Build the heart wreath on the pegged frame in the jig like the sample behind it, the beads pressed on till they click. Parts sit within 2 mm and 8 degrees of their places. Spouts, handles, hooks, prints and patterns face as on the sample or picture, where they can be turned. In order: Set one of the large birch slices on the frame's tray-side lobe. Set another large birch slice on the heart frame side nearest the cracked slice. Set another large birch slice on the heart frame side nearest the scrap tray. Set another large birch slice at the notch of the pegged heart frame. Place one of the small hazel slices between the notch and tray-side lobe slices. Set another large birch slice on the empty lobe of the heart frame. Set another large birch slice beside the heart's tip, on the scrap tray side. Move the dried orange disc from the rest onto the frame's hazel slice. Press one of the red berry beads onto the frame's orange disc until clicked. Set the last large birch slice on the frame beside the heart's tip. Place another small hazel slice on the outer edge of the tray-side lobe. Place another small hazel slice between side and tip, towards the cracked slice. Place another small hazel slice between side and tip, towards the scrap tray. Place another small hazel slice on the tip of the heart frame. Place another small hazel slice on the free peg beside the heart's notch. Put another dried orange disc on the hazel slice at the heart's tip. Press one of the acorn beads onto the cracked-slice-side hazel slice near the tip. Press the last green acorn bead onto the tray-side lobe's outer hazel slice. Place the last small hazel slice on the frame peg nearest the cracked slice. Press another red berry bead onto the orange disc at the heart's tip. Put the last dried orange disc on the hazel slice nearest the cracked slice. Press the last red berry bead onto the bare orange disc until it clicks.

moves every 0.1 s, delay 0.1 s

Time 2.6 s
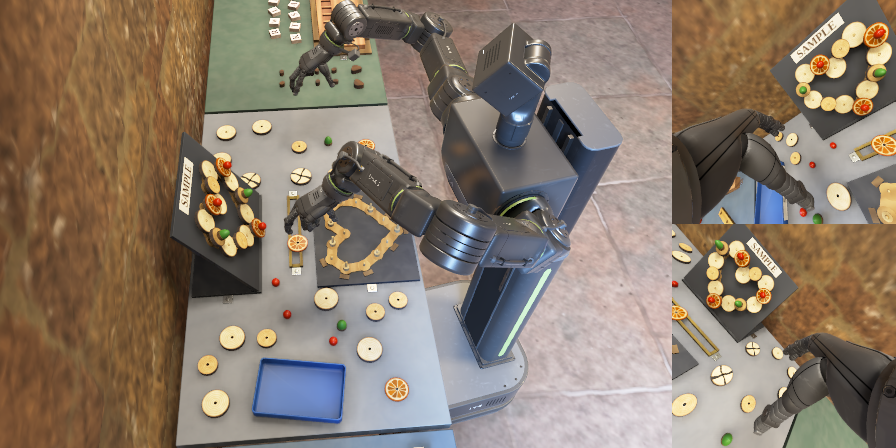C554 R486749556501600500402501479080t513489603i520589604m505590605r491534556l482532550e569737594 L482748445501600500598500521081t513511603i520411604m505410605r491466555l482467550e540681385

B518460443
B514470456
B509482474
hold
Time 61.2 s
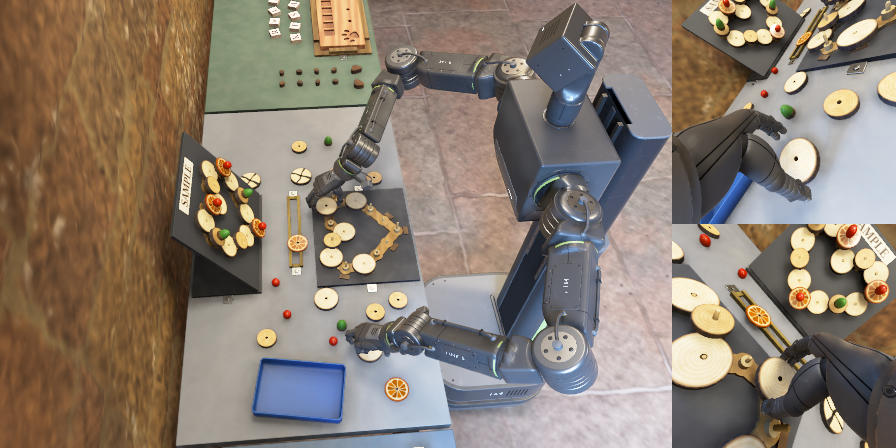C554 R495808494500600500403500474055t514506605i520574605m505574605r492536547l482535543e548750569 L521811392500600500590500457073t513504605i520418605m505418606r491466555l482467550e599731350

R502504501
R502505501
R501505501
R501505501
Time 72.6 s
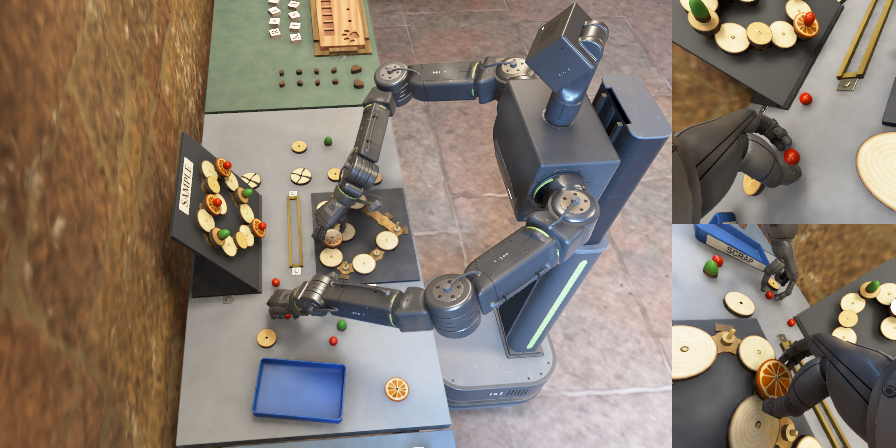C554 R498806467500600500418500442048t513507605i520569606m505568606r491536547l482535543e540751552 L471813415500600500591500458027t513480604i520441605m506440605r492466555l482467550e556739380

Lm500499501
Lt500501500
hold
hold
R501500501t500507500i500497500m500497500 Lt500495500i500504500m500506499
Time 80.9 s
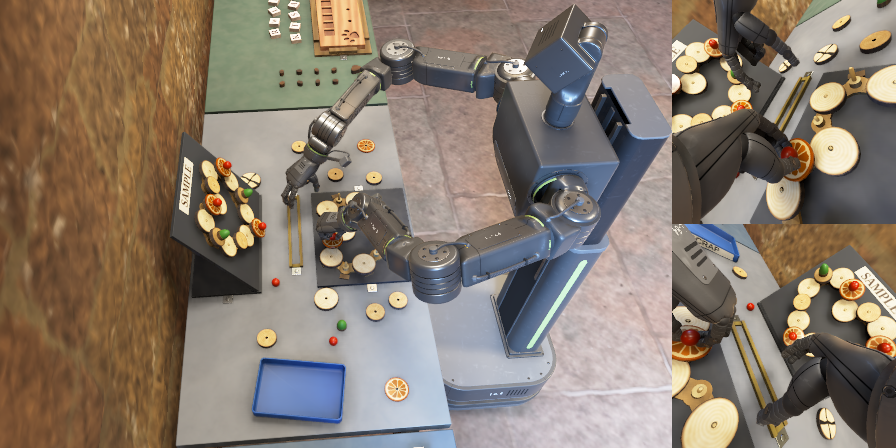C554 R479793490500600500420500440073t513496605i520582605m505582605r491534555l482533550e543741564 L498804466500600500590500457010t516473604i517448605m504452604r491464547l482465542e548730392

hold
Lt500479491i500512496m500510495
Lt500501500i500501500m500501500
Li500499500m500499500
Lt500501500i499498500m500498500
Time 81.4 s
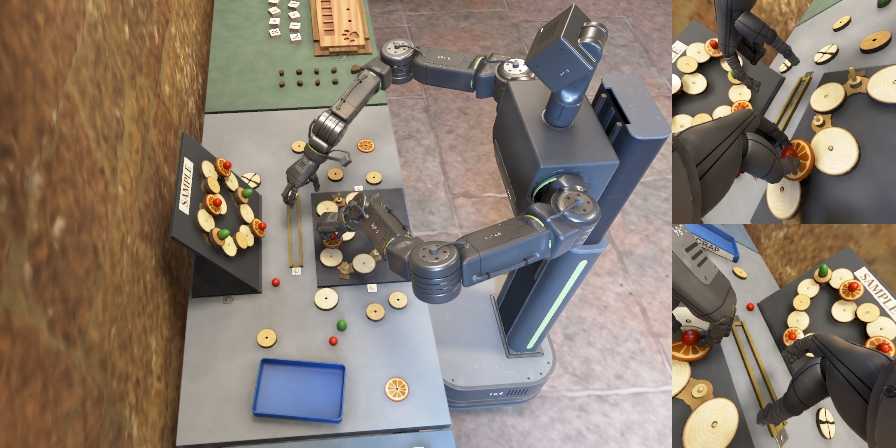C554 R479793490500600500420500440073t513496605i520582605m505582605r491534555l482533550e543741564 L498804466500600500590500457013t517475604i517447606m504452604r491464547l482465542e548730392

Lt500501500i499498500m500498500
Lt500501500i499497500m500497500
Lt498508500i501491500m500489501r500502502l500501503
L501500500t497512500i502486500m501481500r500501502
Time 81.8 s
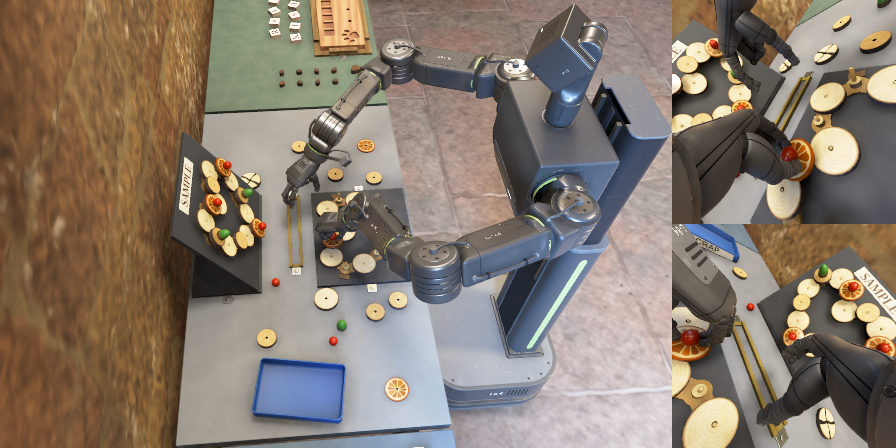C554 R479793490500600500420500440073t513496605i520582605m505582605r491534555l482533550e543741564 L498804466500600500591500458020t517478604i516443606m504447605r491464547l482465543e548730392

Lt497516500i503483500m501479500r500502506l501502505
Lt498515500i502486500m501484500r500500504l500501503
Lt498510500i501493499r500501503
Lm500497500r500500502l500500501
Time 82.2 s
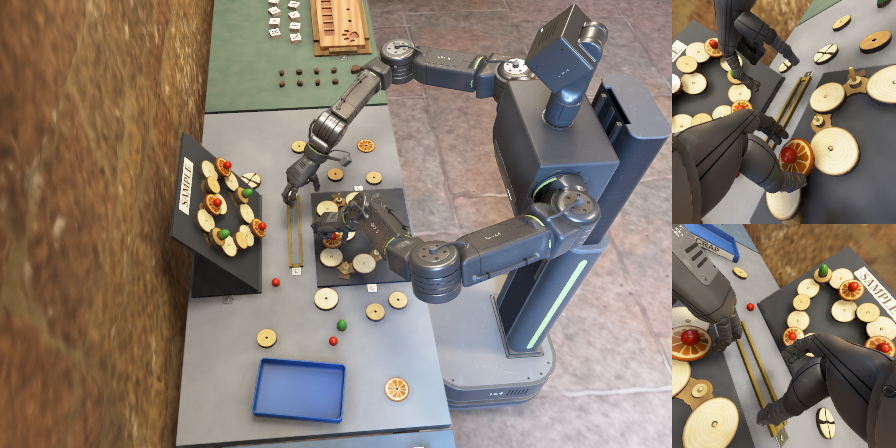C554 R479793490500600500420500440073t513496605i520582605m505582605r491534555l482533550e543741564 L498805466500600500591500457057t513495604i519425606m505426605r491465552l482467547e548730392

Li501500500l500500501
Lr500500502
Lr500500502l500500501
Ll501500501
Ll501500501
hold
Ll500500501
hold
L501493499
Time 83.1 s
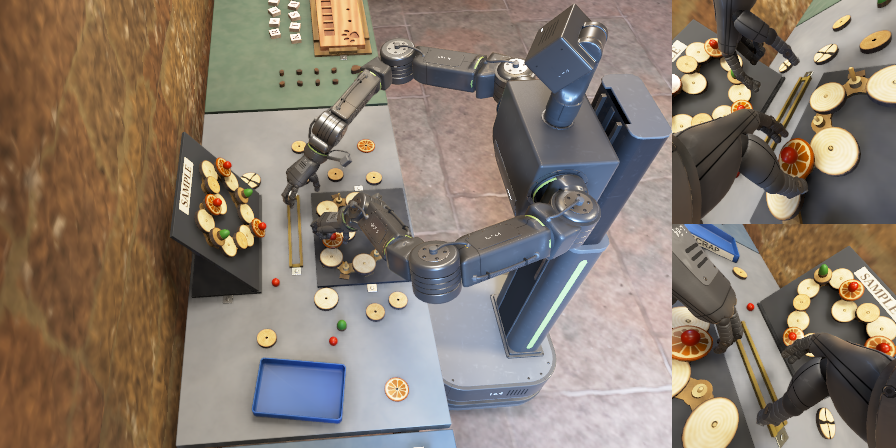C554 R479793490500600500420500440073t513496605i520582605m505582605r491534555l482533550e543741564 L498805466500600500591500458059t512497604i520425606m505425605r492466555l482467550e548730392

L502482499
L499469494
L495460486500499501500e507473489
R502497497 L489462471500498501500
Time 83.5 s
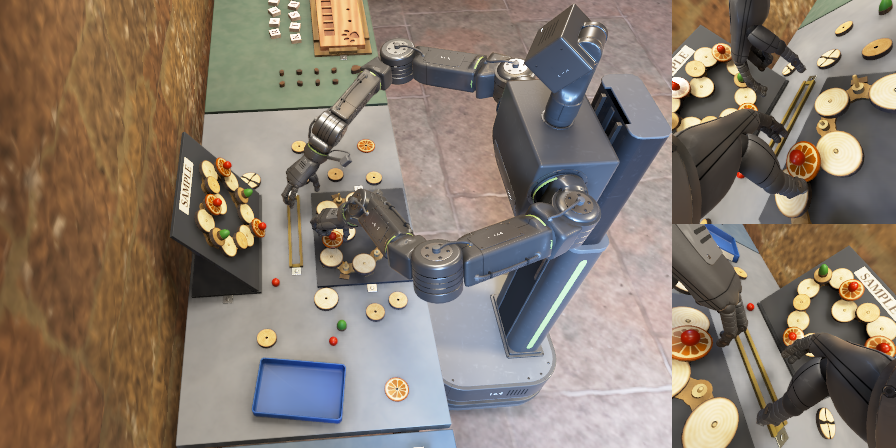C554 R479793490500600500420500440073t513496605i520582605m505582605r491534555l482533550e543741564 L498797464500600500591500458059t512497604i520425606m505425605r492466555l482467550e550725390

R503493491 L482472454500496500500
R507490476 L476484441500494500500
R511491456 L473493434500492500500
R516493440500501500500 L472498432500490500500e516499477
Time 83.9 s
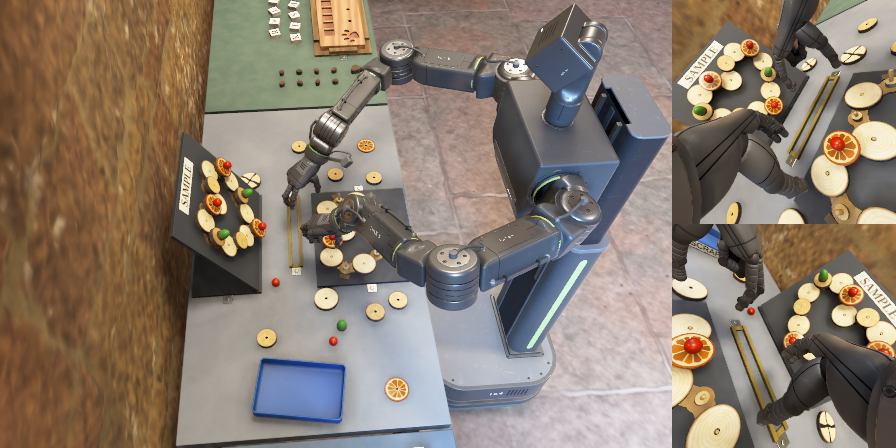C554 R481790484500600500420500440073t513496605i520582605m505582605r491534555l482533550e541741561 L491790448500600500593500463059t512497604i520425606m505425605r492466555l482467550e555721381

R518496431 L472499431500488500500
R519498429e484500446 L472499432500487500500
R519499428500501500500e487501442 L473499432499487500500
R519499429e490500439 L473500433499488500500
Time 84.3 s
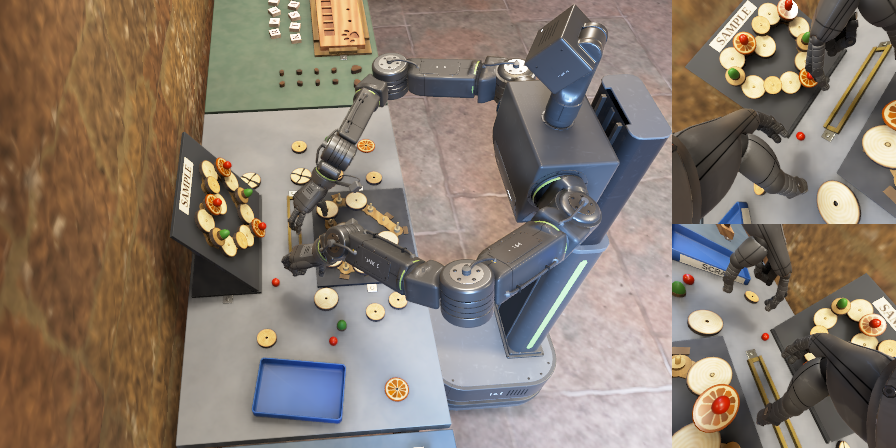C554 R486790461501600500420500441073t513496605i520582605m505582605r491534555l482533550e536741544 L481789425500600501597500476059t512497604i520425606m505425605r492466555l482467550e560721375

R519500429500502501500e494501437 L473500433499488501500
R519505431 L473500435500489501500
R518515434 L475502438500491501500
R516530444499501500500 L479505448499494500500
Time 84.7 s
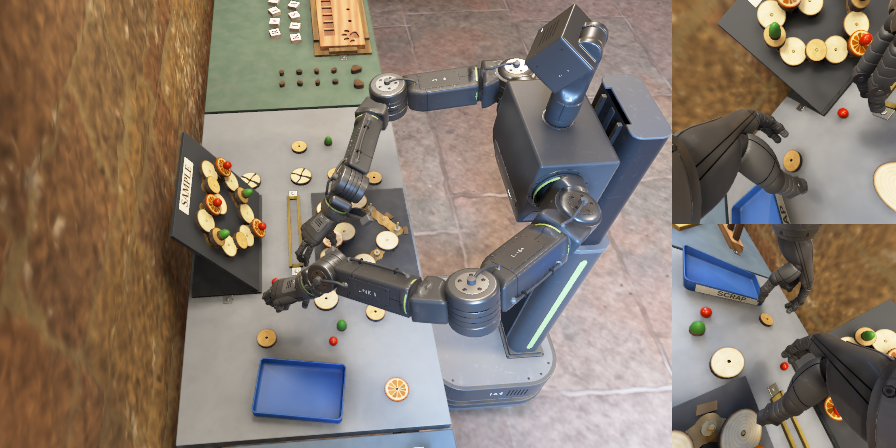C554 R492791437500600500419500442073t513496605i520582605m505582605r491534555l482533550e535742523 L472790403500600501599500488059t512497604i520425606m505425605r492466555l482467550e562724372

R512548459 L485508464499496500500
R508552475 L492508480499497500500
R504545489e510522480
R502530497
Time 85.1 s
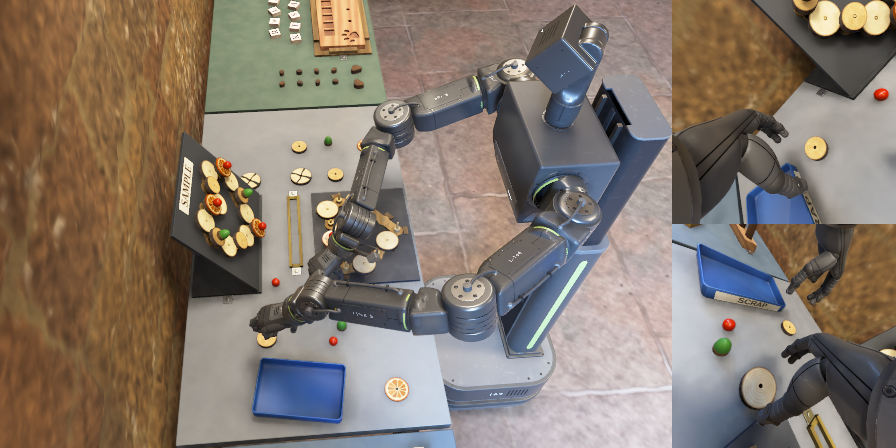C554 R495807426501600500418501443073t513496605i520582605m505582605r491534555l482533550e538750511 L468793393500600500600500492059t512497604i520425606m505425605r492466555l482467550e561727373

hold
R502506501
R501501501500501501500 L501499501
hold
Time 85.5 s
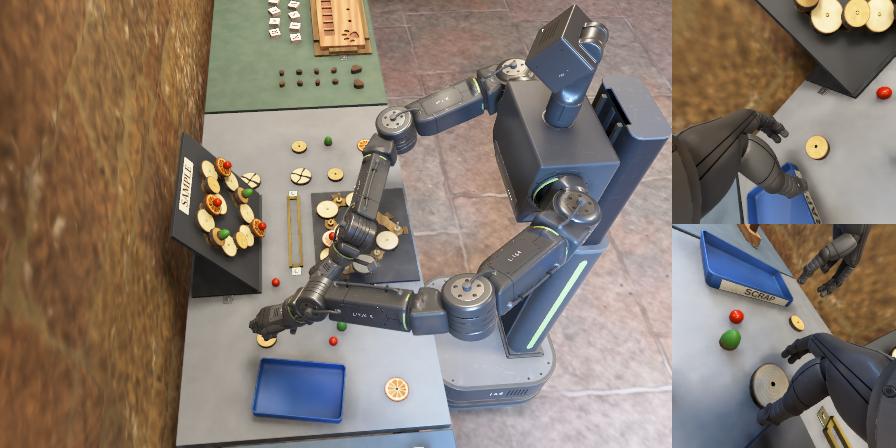C554 R495811426500600500418500443073t513496605i520582605m505582605r491534555l482533550e539752510 L468793393500600500600500493059t512497604i520425606m505425605r492466555l482467550e561727373

hold
R501499502500500500500
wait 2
L502498502
L502498503
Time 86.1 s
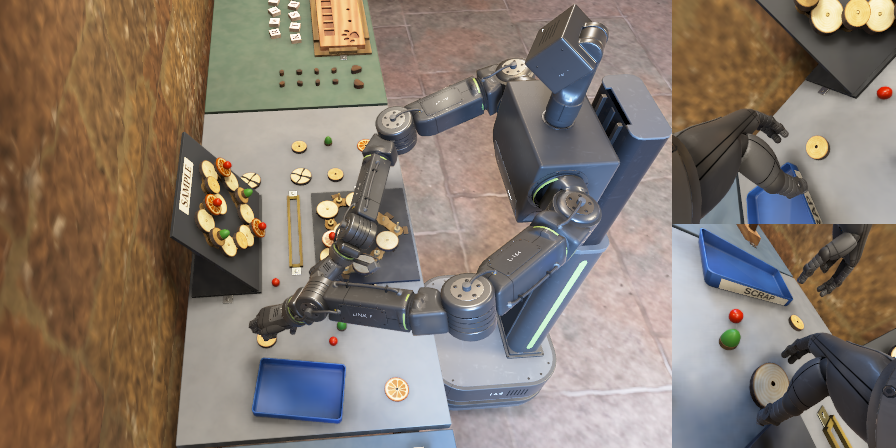C554 R495811426500600500418500443073t513496605i520582605m505582605r491534555l482533550e539752510 L468793393500600500600500493059t512497604i520425606m505425605r492466555l482467550e561728373

hold
R501499501
hold
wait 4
R501506501t500505500i500494500m500495500e504510498
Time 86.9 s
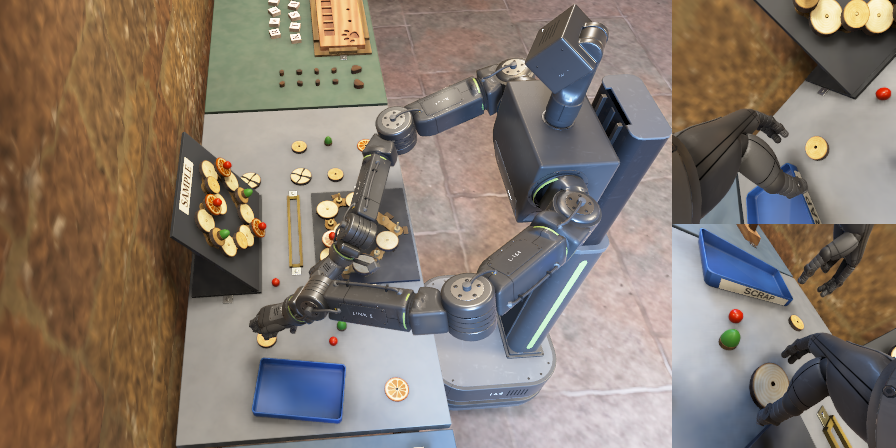C554 R495811426500600500418500443073t513496605i520582605m505582605r491534555l482533550e539752510 L468793393500600500600500493059t512497604i520425606m505425605r492466555l482467550e561727373

R500512502e506516497
R501515502i500494500m500495500
R501511502t500504500i500494500m500495500
R501506501t500504500i500494500m500495500
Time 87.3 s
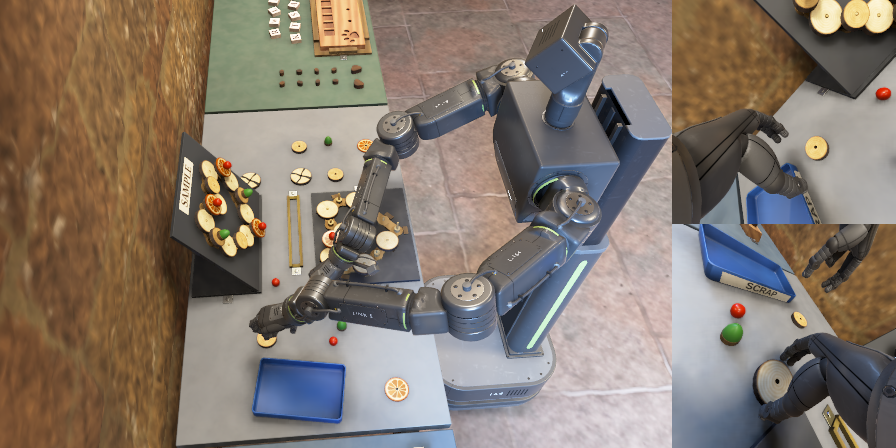C554 R495815426500600500418500443061t513501605i520575605m505576605r491534555l482533550e541756509 L468793393500600500600500493059t512497604i520425606m505425605r492466555l482467550e561727373

R501502501t500504500i500494500m500495500
Rt500499500i500499500m500495500
Rt500501500i500499500m500499500 L501498501
Rt500507500i500497500m500498500 L498494503500499500500
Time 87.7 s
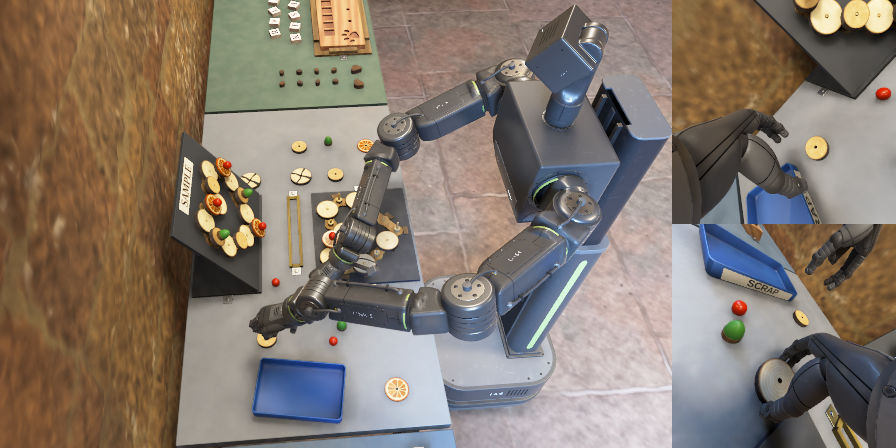C554 R495815426500600500418500443058t513502604i520572605m505572605r491534555l482533550e541757509 L468793393500600500600500493059t512497604i520425606m505425605r492466555l482467550e561727373

R501499501t500514500i499493500m500496500r500500498l500500498 L493491507500497500500
R501494501t501518499i499491500m500494499 L485502513500495501500
R502486502t501516500m500493499r500500497l501500498 L479519518500492501500
R504473506500499500500t501517499i499490500m500492499l501500498 L481539516500490500500e477522534
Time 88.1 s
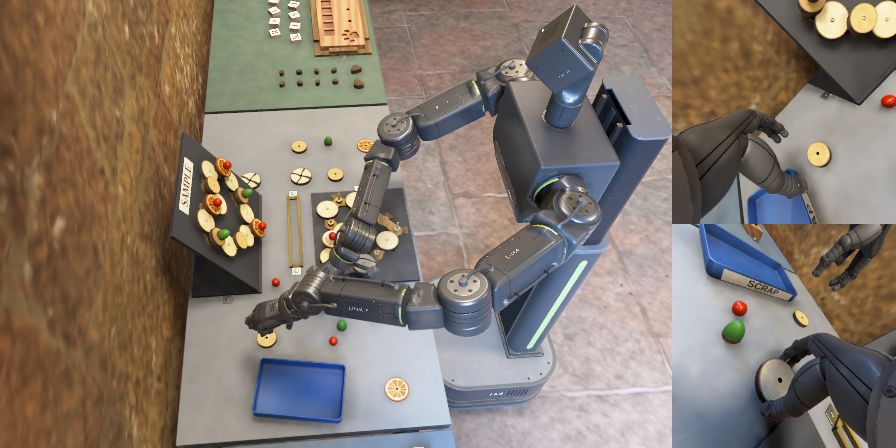C554 R495814426500600500418500443055t513504604i520572605m505572605r492534553l482533548e541756509 L464793396500600500600500497059t512497604i520425606m505425605r492466555l482467550e557728378

R508462513t501516499r500500498 L488550511500490500500e478528532
R517462527500497500500r500500498l500500498 L495547506499492500500
R528468542500495500500r500500498l500500498 L500535502499494501500
R536481554500493500500 L501519501
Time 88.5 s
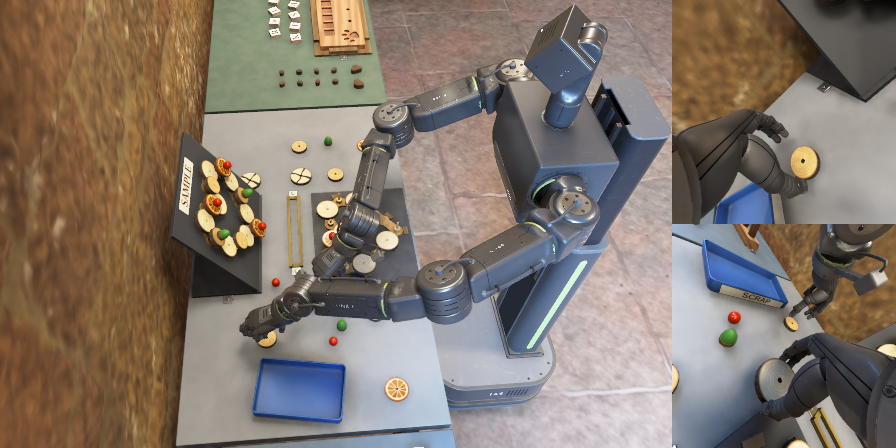C554 R499803432499600500419499441055t513504604i520571606m505572605r492534551l482533546e537752520 L460808399500600500600500507059t512497604i520425606m505425605r492466555l482467550e552736386

R540490561500491499500r500500498l500501498e500498571 L502508501
R541497563500490499500e505496570
R541499563501488499500e511497570
R542500563501488499500t501517499r500501498l500501499e516495569
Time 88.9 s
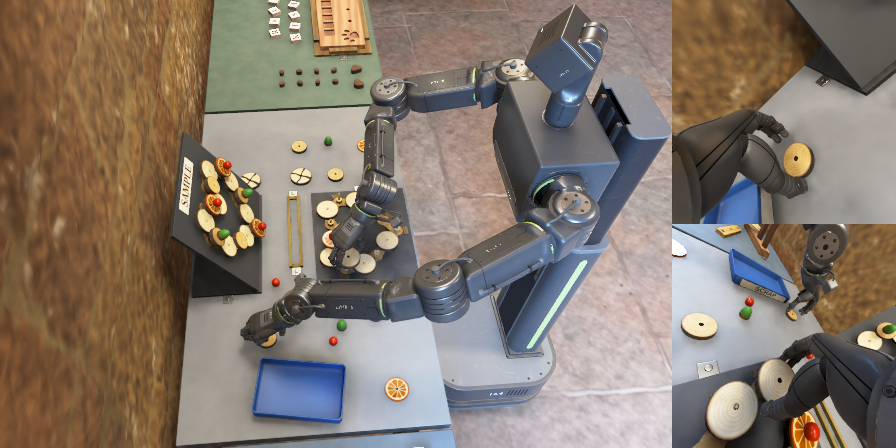C554 R512800452499600499426499433055t513504604i520571606m505572605r492534549l482534544e538751544 L460810399500600500600500509059t512497604i520425606m505425605r492466555l482467550e552737387

R542500563501487499500
R542501563500488499500
R541503562500489499500
R538508557501491499500
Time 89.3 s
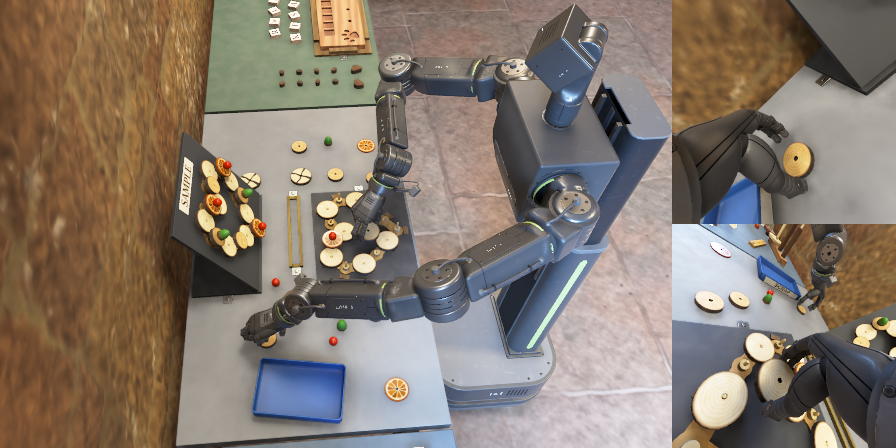C554 R525801473499600499436499423055t513504604i520571606m505572605r492534548l482534543e546749566 L460810399500600500600500509059t512497604i520425606m505425605r492466555l482467550e552737387

R533513548501492499500
R523517533501494499500
R514517519500496499500
R507513508
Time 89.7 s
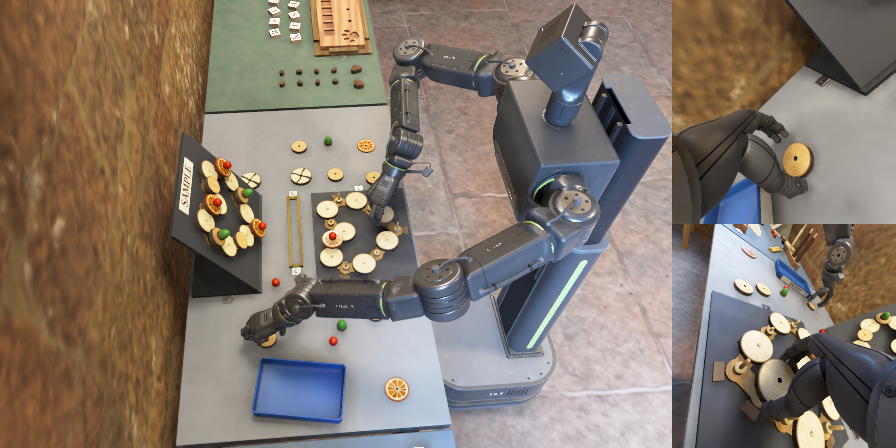C554 R533805485499600500442499419055t513504604i520571606m505572605r492534548l482534543e555750579 L460810399500600500600500509059t512497604i520425606m505425605r492466555l482467550e552737387

R503507503500499499500
hold
hold
R501499500
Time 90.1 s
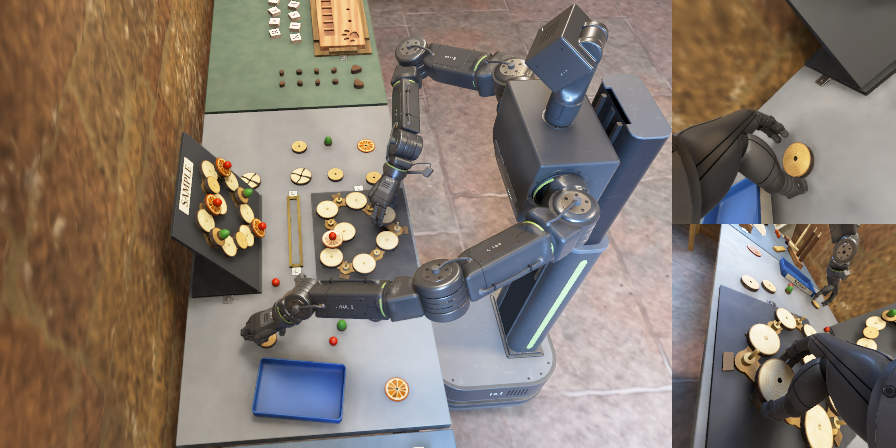C554 R534807486500600500443500418055t513504604i520571606m505572605r492534548l482534543e556750579 L460810399500600500600500509059t512497604i520425606m505425605r492466555l482467550e552737387

hold
hold
hold
R501499499 L502500499
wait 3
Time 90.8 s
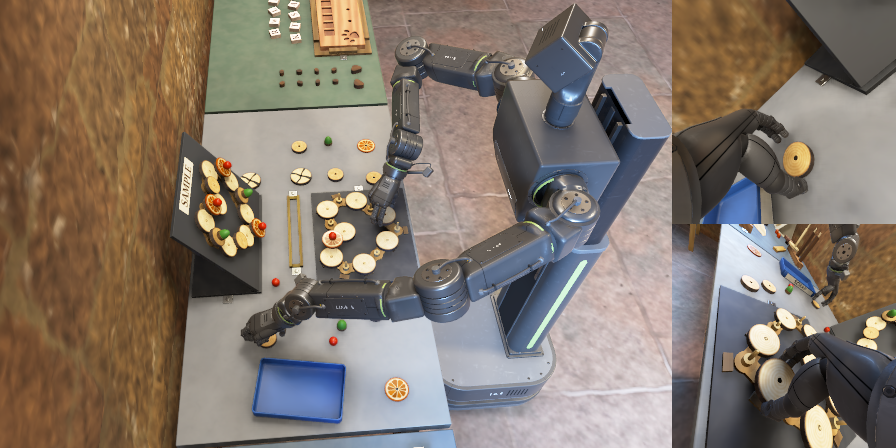C554 R534807486500600500443500418055t513504604i520571606m505572605r492534548l482534543e556750579 L460811399500600500600500509059t512497604i520425606m505425605r492466555l482467550e552738387

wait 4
R500501500
R500503501
R500505501
R500506501
R500507501
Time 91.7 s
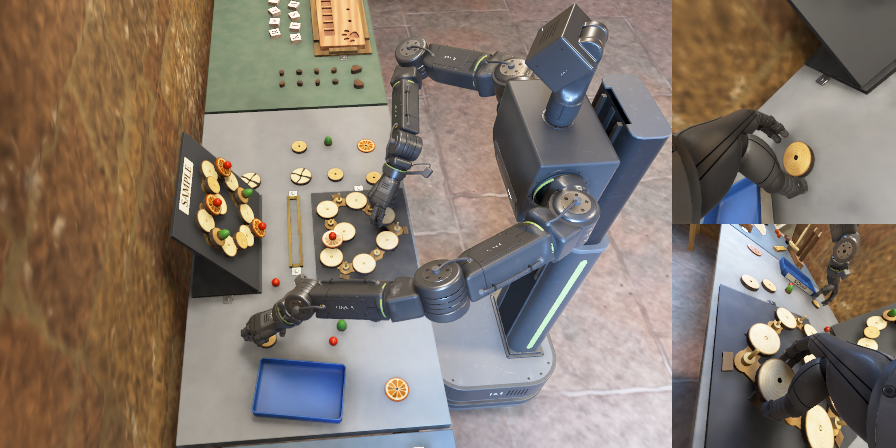C554 R533808486500600500443500418055t513504604i520571606m505572605r492534548l482534543e556751579 L460811399500600500600500509059t512497604i520425606m505425605r492466555l482467550e552738387

R501507500
R501507500
R501507500e498500498
R501506500
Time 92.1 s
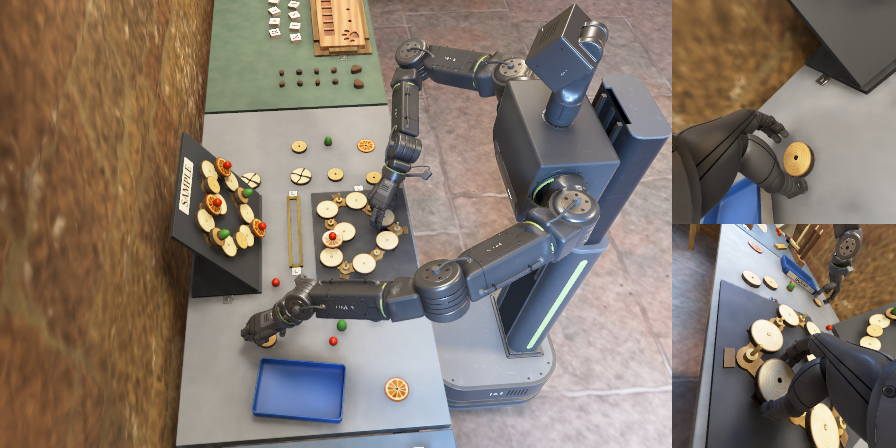C554 R533811486500600500443500418055t513504604i520571606m505572605r492534548l482534543e556752579 L460811399500600500600500509059t512497604i520425606m505425605r492466555l482467550e552738387

hold
hold
R501499500
hold
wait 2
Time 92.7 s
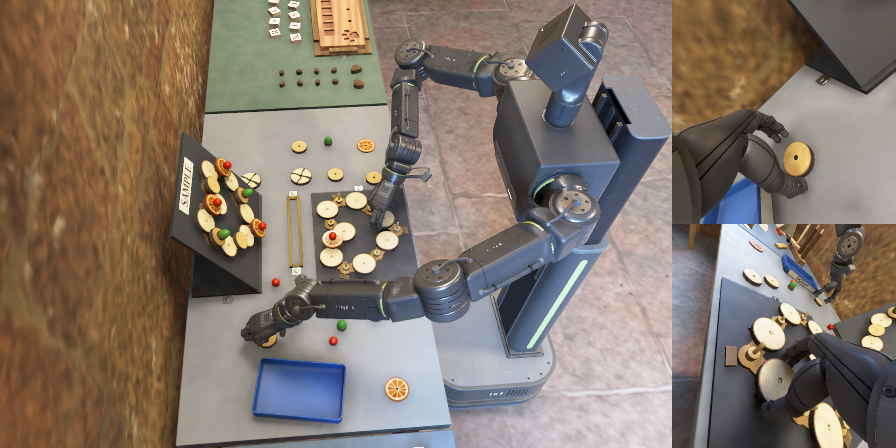C554 R533811486500600500443500418054t513504604i520571606m505572605r492534548l482534543e556752579 L460811399500600500600500509059t512497604i520425606m505425605r492466555l482467550e552738387

hold
R501500500
Rt501511500i500494500m500495500r500501500 L502501500t500495500i500503499m500504500
Rt500503500i500499500m500499500r500501500 L501508501t500494500i500504500m500505500
Rt500499500i500501500m500501500r500499500 L501513501i500504500
Rt500499500i500501500m500501500r500499500 L501514501t500495500i500506500m500505500
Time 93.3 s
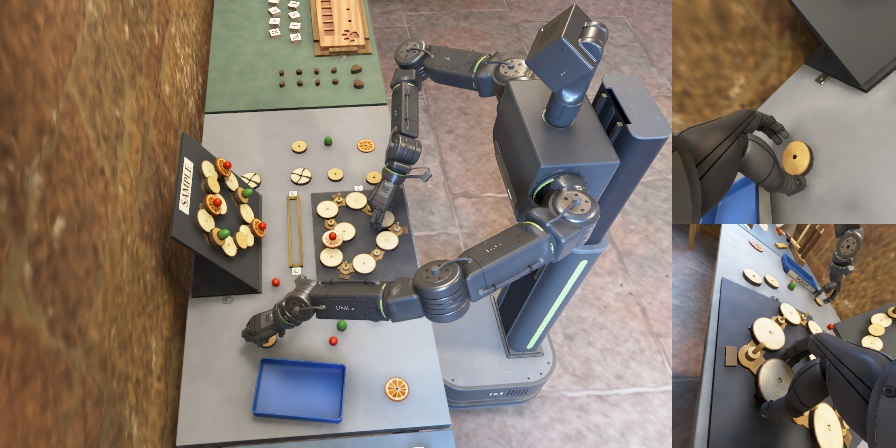C554 R533811486500600500443500418057t512503604i520572606m505573605r492535548l482534543e556752579 L460813399500600500600500509050t513492604i520429605m505429605r492466555l482467550e552739387

Rt500498500i500502500m500502500 L502510500t500495500m500505500
Rt500498500i500503500m500503500 L502505500t500495500i500505500m500505500
R501497500t500493500i500508500m500508500r500500501l500500501 Lt500496500i500505500m500505500
R501491500t500495500l500499503 Lt500499500i500501500m501500500
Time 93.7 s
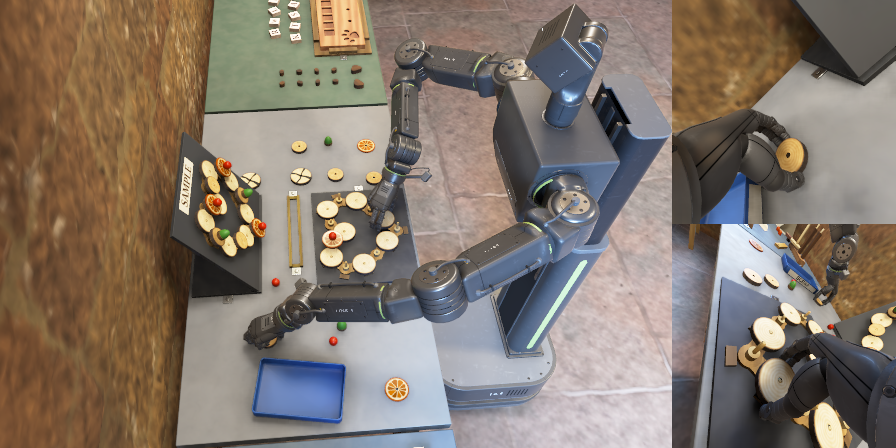C554 R533811486500600500443500418064t512500604i520576606m505576605r492534548l482534543e556752579 L460815399500600500600500509043t513489604i520433605m505434605r492466555l482467550e551741388

R502484505t500498500m500505500r500500504 Lt500494500i499502500m500502500r500500499
R506481520l500499505 Lt501488498i499505499m500504499r500500497l500500498
R511482538501500500500 L502498500t501484498i499507499m500507499l501500498
R513488555r500500502l501499503 L502493500
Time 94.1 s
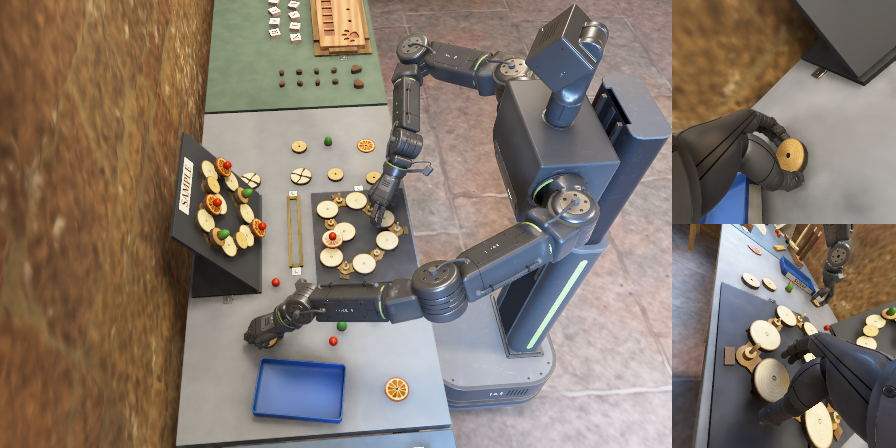C554 R535806491500600500442500418071t512498604i520581606m505581605r492534552l482533548e559748584 L460815399500600500600500508041t513488604i520434605m505434605r492466553l482467549e551741388

R510494564r500500502l500500501 L502485501t501484497i499509499m500508498r500500498l501499498
R500498568l501500501 L503473503500501500500r500500498
R489501567r500500502l500500501 L508464508500503500500r500500498l500500498
R479506562 L520460518500505500500r500500498l500500498e510466479
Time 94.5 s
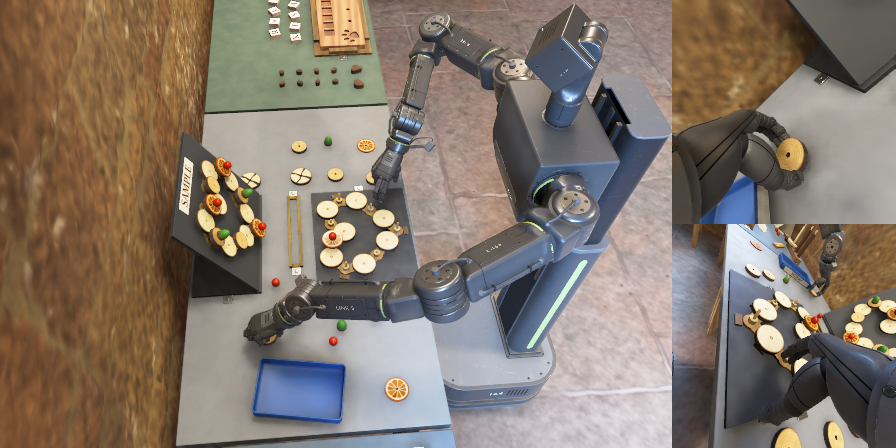C554 R535805513500600500443500418070t512498604i520581606m505581605r492534554l482533550e577740598 L461808400500600500600500507040t513487604i520434605m505435605r492466551l482466546e552736385

R477511552r500500502 L532464530500508500500
R482515535 L543476541500511500500r500500498l500500498
R490515519 L550488548500514500500
R496511508 L553496551501516499500
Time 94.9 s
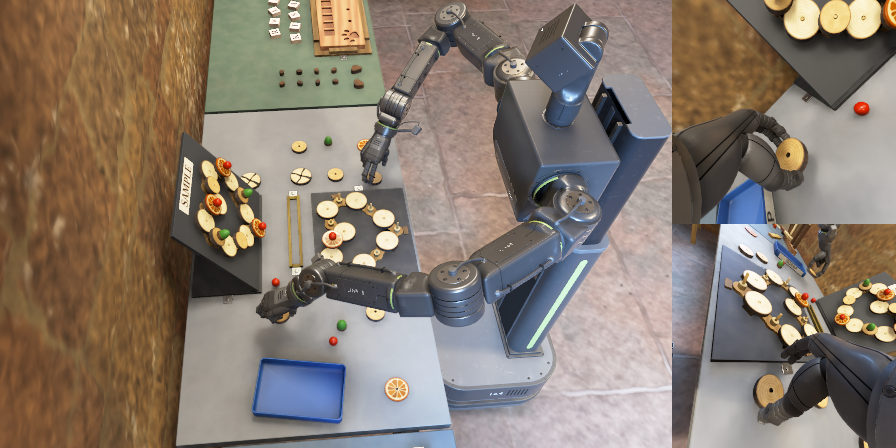C554 R529809526500600500443500418070t512498604i520581606m505581605r492534556l482533550e584738601 L472799411499600499600501497040t513487604i520434605m505435605r492466549l482466544e557726377

L554499552501517499500t501484498r500499499l500499499e510492488
L554499552501518499500e507494492
L554500553500518499500e504494496
L554501553500518499500e501498499
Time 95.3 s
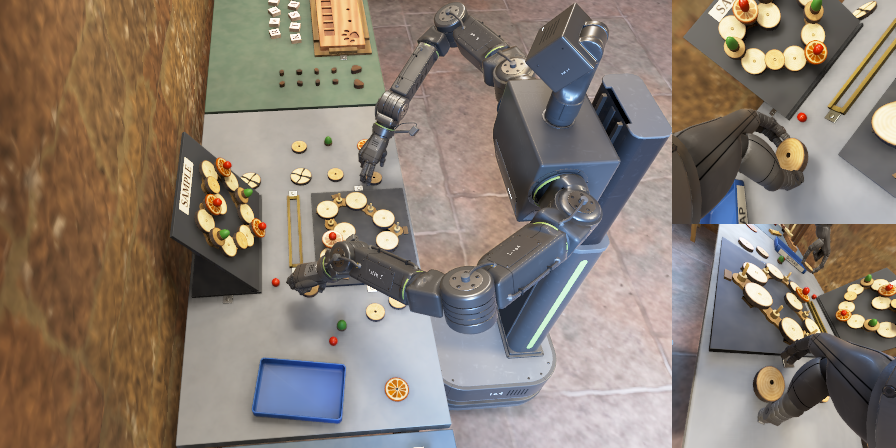C554 R528811527500600500442500418070t512498604i520581606m505581605r492534556l482533550e583738601 L489799428499600500597501478040t513487605i520434605m505435605r492465548l482465544e561724374

L551502551500516499500i500508499r500499499l500499499e498501502
L545503544501514499500e497503503
L537506535501511499500e496505504
L525507524501508500500e496505504
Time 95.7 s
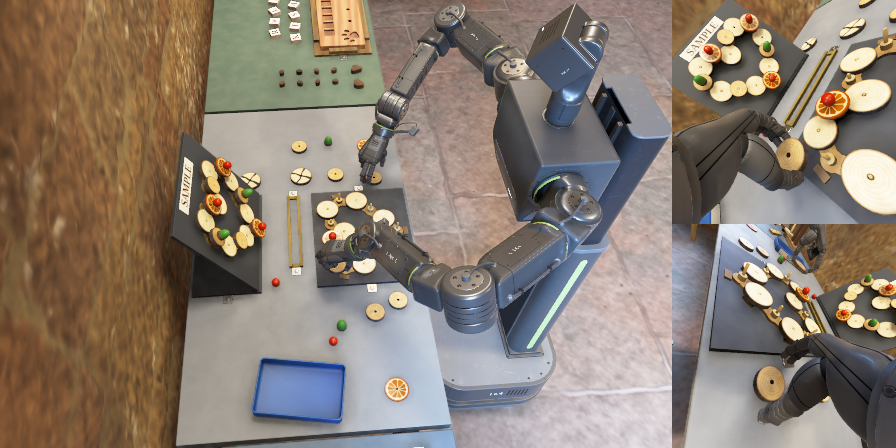C554 R528811527500600500442500418070t512498604i520581606m505581605r492534556l482533550e583738601 L504800443499600500592500462040t513487605i521434605m505435605r492464547l481465543e560725374

L516508514501505500500
hold
L504503502
hold
